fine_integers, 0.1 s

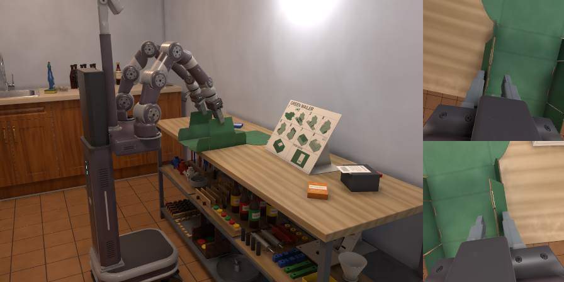R 503 -108 156, 37 -3 -93, 0 -100 4, 34. L 501 93 166, 38 3 -93, 0 -100 -4, 34. Base. Camera -478 -1796 602, 46 84 -28, 88 -48 -1
50264,-10803,15572,30511,102,5803,3388,50131,9349,16554,-30484,112,-5951,3448,0,0,0

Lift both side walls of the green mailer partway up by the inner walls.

50308,-10873,16970,30541,98,5805,3379,50128,9506,17753,-30517,94,-5944,3439,0,-4,1
